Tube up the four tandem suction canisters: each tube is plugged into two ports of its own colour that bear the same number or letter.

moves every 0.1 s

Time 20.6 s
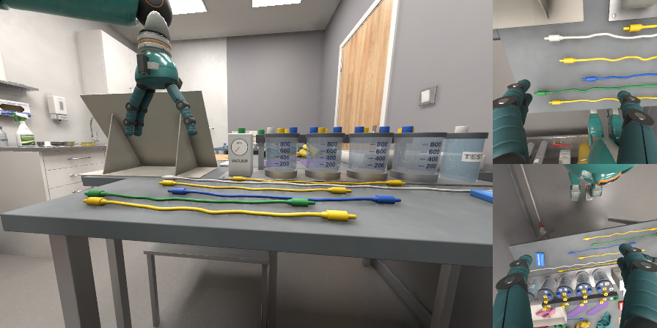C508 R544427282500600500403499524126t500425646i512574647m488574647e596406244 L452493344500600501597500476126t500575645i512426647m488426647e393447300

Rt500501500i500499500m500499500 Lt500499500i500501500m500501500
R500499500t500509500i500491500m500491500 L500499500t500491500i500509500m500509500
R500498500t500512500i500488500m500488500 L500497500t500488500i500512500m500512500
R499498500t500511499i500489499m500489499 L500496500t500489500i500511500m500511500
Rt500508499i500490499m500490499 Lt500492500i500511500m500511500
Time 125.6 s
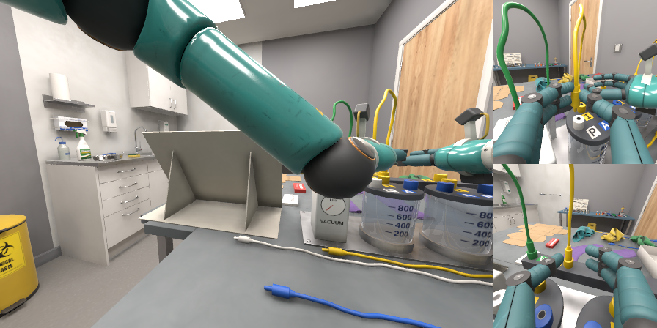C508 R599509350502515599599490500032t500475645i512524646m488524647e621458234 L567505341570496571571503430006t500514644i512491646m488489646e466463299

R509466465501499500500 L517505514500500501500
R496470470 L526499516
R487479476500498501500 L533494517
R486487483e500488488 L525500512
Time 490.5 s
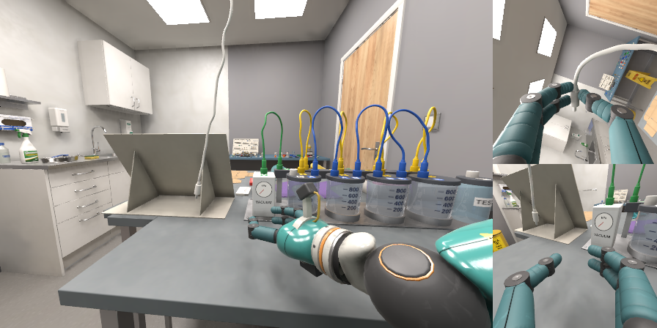C508 R510540334457516589590500544039t500471646i512527647m488528647e597496259 L474341360524483596528595510006t500513645i512490646m488488646e425408270

hold
hold
L500500501
hold
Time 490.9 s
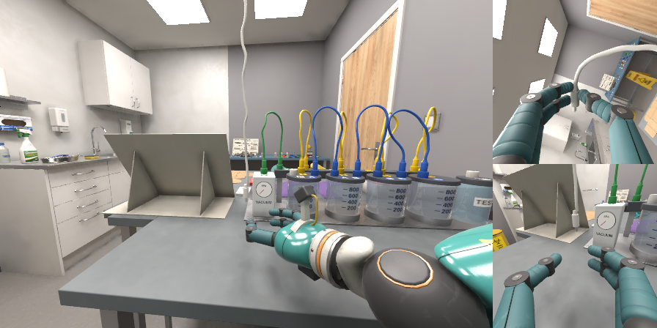C508 R509541334457516589590500544039t500471646i512527647m488528647e596496259 L474340360524483596529595510006t500513645i512491646m488488646e426408270

hold
hold
hold
hold
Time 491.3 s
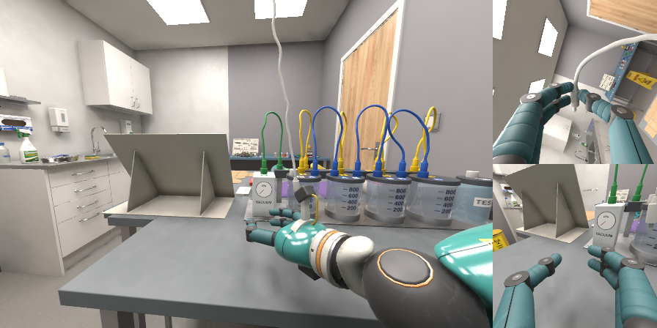C508 R509541334457516589590500544039t500471646i512527647m488528647e596496259 L474340360524483596529595510006t500513645i512491646m488488646e426408270

hold
hold
hold
hold
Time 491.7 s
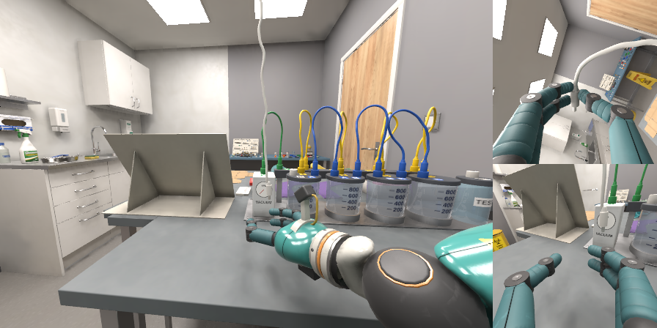C508 R509541334457516589590500544039t500471646i512527647m488528647e596496259 L474340360524483596529595510006t500513645i512491646m488488646e426408270

hold
hold
hold
hold
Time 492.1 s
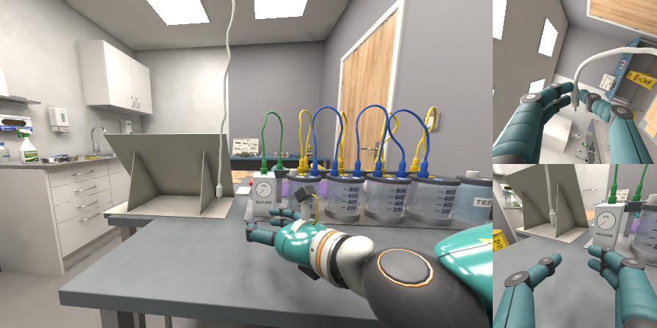C508 R509541334457516589590500544039t500471646i512527647m488528647e596496259 L474340360524483596529595510006t500513645i512491646m488488646e426408270

hold
hold
hold
hold
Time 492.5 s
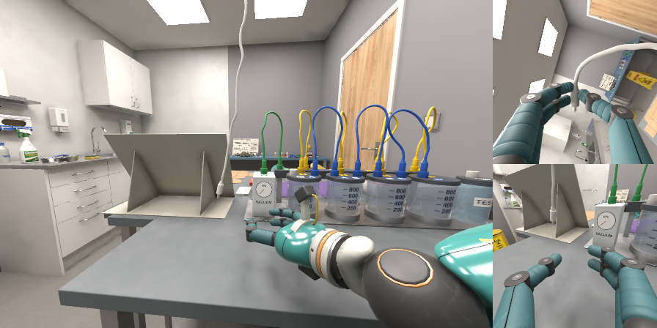C508 R509541334457516589590500544039t500471646i512527647m488528647e596496259 L474340360524483596529595510006t500513645i512491646m488488646e426408270

hold
hold
hold
hold
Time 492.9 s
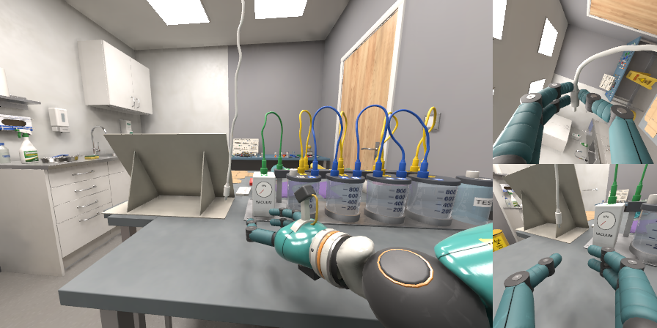C508 R509541334457516589590500544039t500471646i512527647m488528647e596496259 L474340360524483596529595510006t500513645i512491646m488488646e426408270

hold
hold
hold
hold
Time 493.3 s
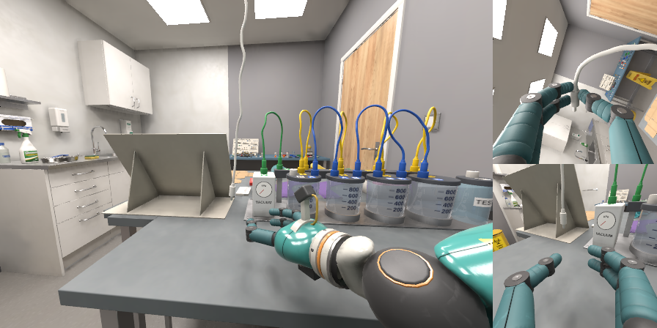C508 R509541334457516589590500544039t500471646i512527647m488528647e596496259 L474340360524483596529595510006t500513645i512491646m488488646e426408270

hold
hold
hold
hold
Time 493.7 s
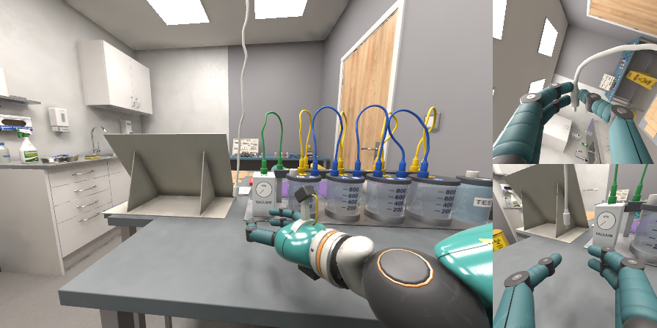C508 R509541334457516589590500544039t500471646i512527647m488528647e596496259 L474340360524483596529595510006t500513645i512491646m488488646e426408270

hold
hold
hold
hold
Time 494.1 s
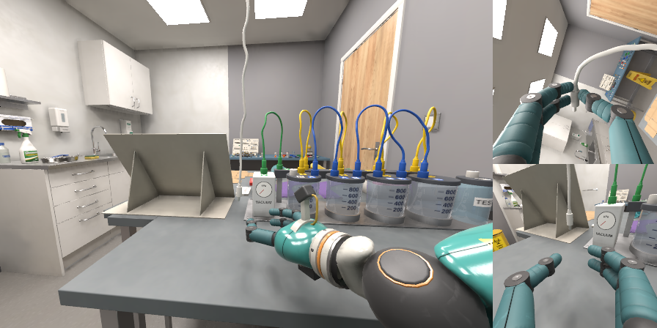C508 R509541334457516589590500544039t500471646i512527647m488528647e596496259 L474340360524483596529595510006t500513645i512491646m488488646e426408270

hold
hold
hold
hold
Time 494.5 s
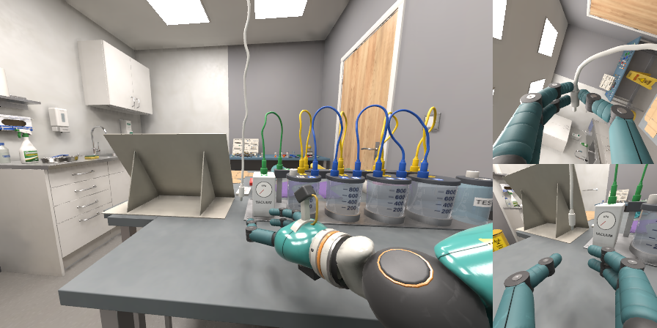C508 R509541334457516589590500544039t500471646i512527647m488528647e596496259 L474340360524483596529595510006t500513645i512491646m488488646e426408270

hold
hold
hold
hold
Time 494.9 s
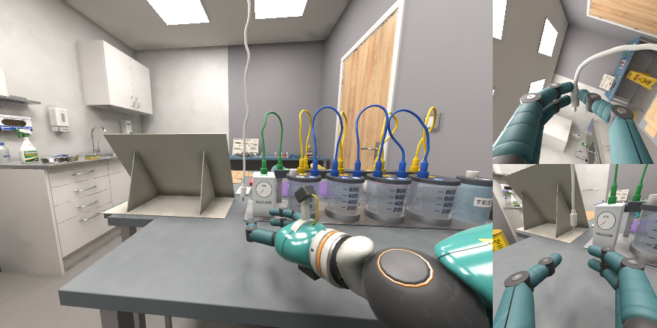C508 R509541334457516589590500544039t500471646i512527647m488528647e596496259 L474340360524483596529595510006t500513645i512491646m488488646e426408270

hold
hold
hold
hold
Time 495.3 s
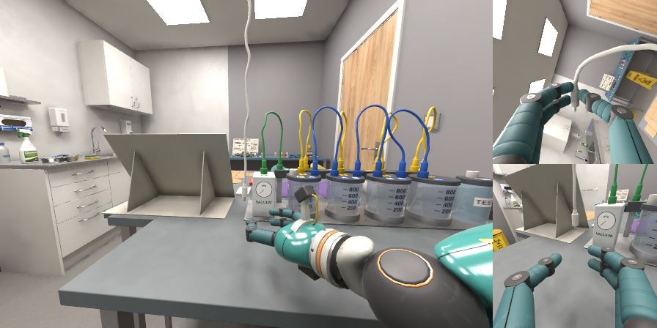C508 R509541334457516589590500544039t500471646i512527647m488528647e596496259 L474340360524483596529595510006t500513645i512491646m488488646e426408270

hold
hold
hold
hold
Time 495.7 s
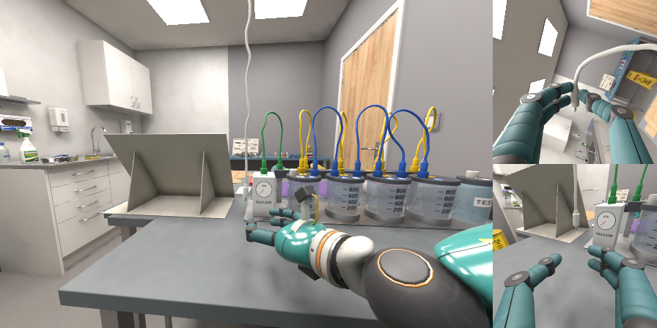C508 R509541334457516589590500544039t500471646i512527647m488528647e596496259 L474340360524483596529595510006t500513645i512491646m488488646e426408270

hold
hold
hold
hold
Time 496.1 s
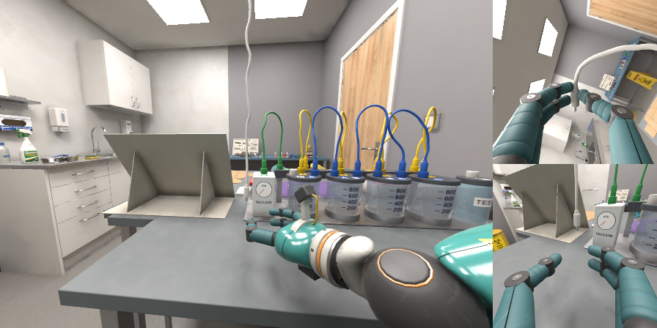C508 R509541334457516589590500544039t500471646i512527647m488528647e596496259 L474340360524483596529595510006t500513645i512491646m488488646e426408270

hold
R499497504502500501500
R498493509503500501500
R496488517505500502500
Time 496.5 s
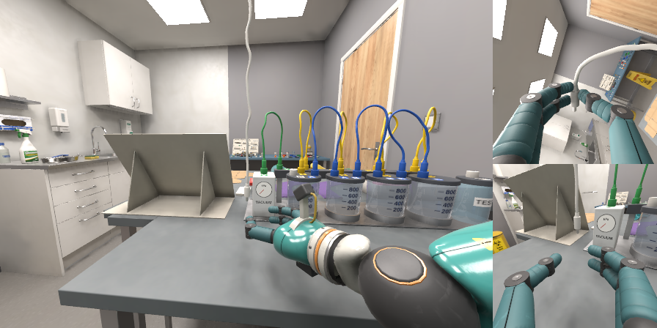C508 R508540335457514589590500544039t500471646i512527647m488528647e596497259 L474340360524483596529595510006t500513645i512491646m488488646e426408270

R494484523507500504500
R492484525507500504500e488503508
R492485526507500503500t500502500i500499500m500499500e486502509
R492489524505500502500t500505499i500496499m500496499
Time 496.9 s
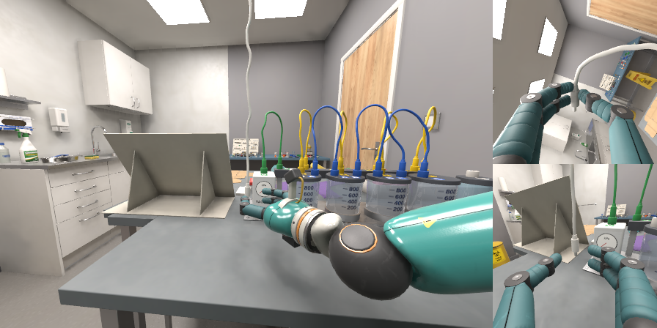C508 R505532346456502590590500544039t500472646i512527647m488527647e590498262 L474340360524483596529595510006t500513645i512491646m488488646e426407270

R492494520t500504500i500496500m500496500
R492498515t500506498i500496499m500495499
R494500511t500515495i500489497m500488497
R498500506t500504499i500497499m500497499
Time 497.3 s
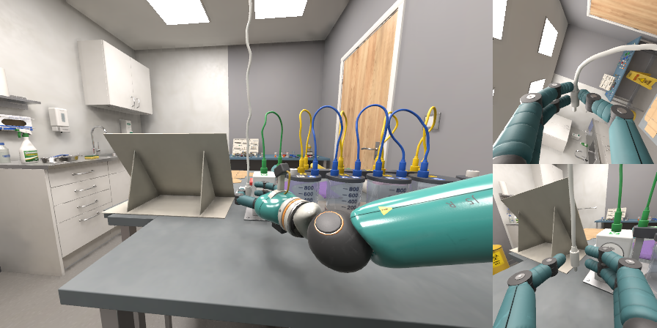C508 R502530353456500590590500544023t500480644i512521645m488521646e585498265 L474340360524483596529595510006t500513645i512491646m488488646e426407270

Rt500496502i500501501m500502501
R500500500
hold
hold
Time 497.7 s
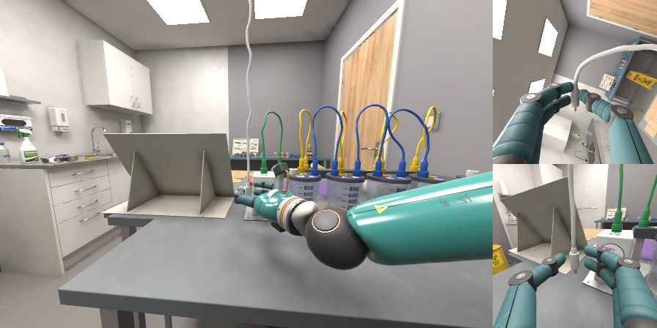C508 R502530354456500590590500544027t500477645i512522646m488522646e585498265 L474340360524483596529595510006t500513645i512491646m488488646e426407270

R500501501499499500500t500501500m500499500
R501501502499499499500t500507498i500496499m500495499
R501500502499500499500t500504500i500497500m500497500
Rt500504500i500496500m500496500
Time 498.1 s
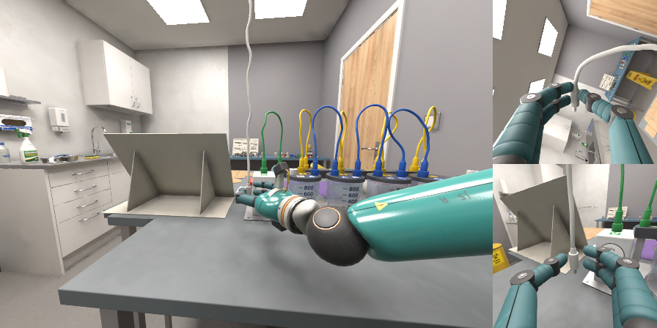C508 R502531354455501590590500545021t500481645i512520646m488519646e585497265 L474340360524483596529595510006t500513645i512491646m488488646e426407270

Rt500503501i500497501m500496501
Rt500504500i500496500m500496500
Rt500505500i500495500m500495500
Rt500505500i500495500m500495500
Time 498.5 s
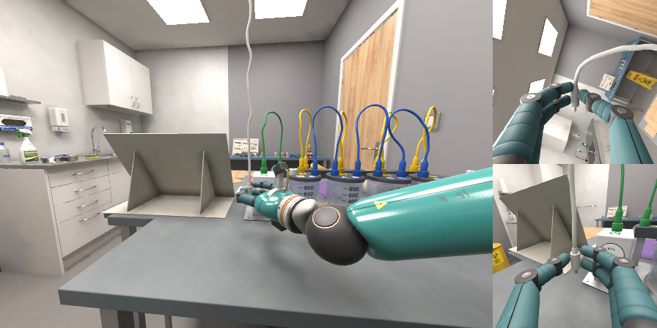C508 R502531354456502590590500544013t500485645i512515646m488515647e585497265 L474340360524483596529595510006t500513645i512491646m488488646e426407270

Rt500502500i500495500m500495500
Rt500506497i500496498m500495498
Rt500517492i500488495m500488494
Rt500526485i500481491m500481490
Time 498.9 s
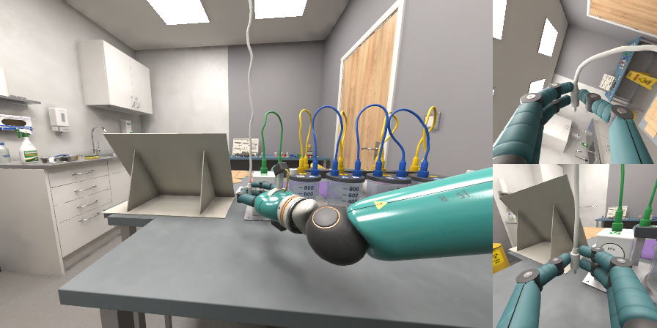C508 R502531354456502590590500544009t500487645i512513646m488513646e585497265 L474340360524483596529595510006t500513645i512491646m488488646e426407270

Rt500527484i500479490m500479489
Rt500527485m500478490
Rt500526485
hold
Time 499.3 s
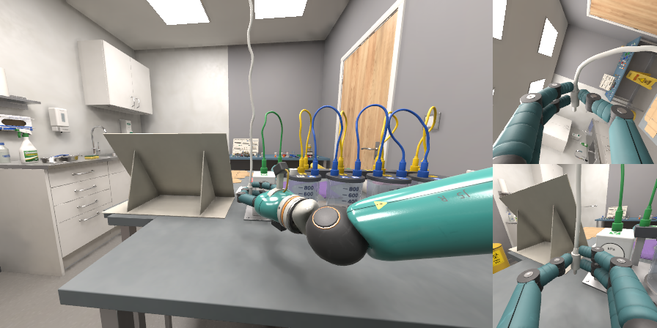C508 R502531354456502590590500544007t500489644i512513646m488513646e585497265 L474340360524483596529595510006t500513645i512491646m488488646e426407270

hold
hold
R503499499 L500502499500500503500
R507498498500501500500 L501505499501501507500
